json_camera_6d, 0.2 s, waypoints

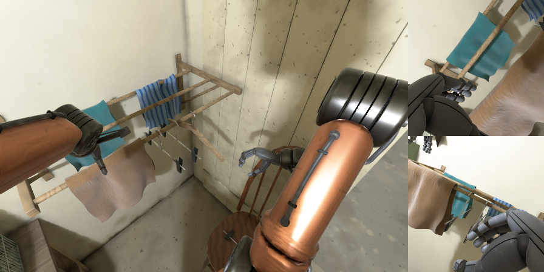R 138 107 651, -61 64 47, -64 -75 19, 29, tips 13 18 105, 18 59 106, 3 60 105, -10 60 102. L -296 68 544, 0 73 68, 70 49 -52, 81, tips 13 10 103, 18 -89 104, 3 -89 105, -11 -90 102. Head -44 43. Camera 1793, 0 -73 -68
{"right": {"position": [0.138, 0.107, 0.651], "rotation": [-0.475, 0.181, -0.861, -0.636, -0.747, 0.194], "gripper": 0.029, "thumb": [0.013, 0.018, 0.105], "index": [0.018, 0.059, 0.106], "middle": [0.003, 0.060, 0.105], "ring": [-0.010, 0.060, 0.102]}, "left": {"position": [-0.296, 0.068, 0.544], "rotation": [0.718, -0.475, 0.509, 0.696, 0.490, -0.525], "gripper": 0.081, "thumb": [0.013, 0.010, 0.103], "index": [0.018, -0.089, 0.104], "middle": [0.003, -0.089, 0.105], "ring": [-0.011, -0.090, 0.102]}, "head": [-0.769, 0.750]}

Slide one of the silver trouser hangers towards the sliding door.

{"right": {"position": [0.112, 0.116, 0.658], "rotation": [-0.406, 0.114, -0.907, -0.548, -0.824, 0.142], "gripper": 0.024, "thumb": [0.013, 0.020, 0.105], "index": [0.018, 0.059, 0.105], "middle": [0.003, 0.059, 0.105], "ring": [-0.010, 0.059, 0.102]}, "left": {"position": [-0.296, 0.068, 0.544], "rotation": [0.718, -0.475, 0.509, 0.696, 0.490, -0.525], "gripper": 0.081, "thumb": [0.013, 0.010, 0.103], "index": [0.018, -0.089, 0.104], "middle": [0.003, -0.089, 0.105], "ring": [-0.011, -0.090, 0.102]}, "head": [-0.769, 0.751]}
